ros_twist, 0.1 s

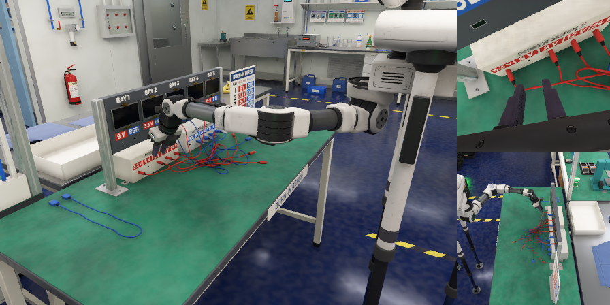R 901 211 118, 50 -14 -86, -26 -96 0, 26. Base. Camera 165 1074 587, 42 -82 -39, -89 -46 -1

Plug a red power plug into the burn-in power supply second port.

twist: {linear: {x: -0.089, y: -0.159, z: 0.090}, angular: {x: 0.02, y: -0.01, z: -0.70}}
gripper: {position: 0.026}
cmd_vel: {linear: {x: 0.000, y: 0.000}, angular: {z: 0.00}}
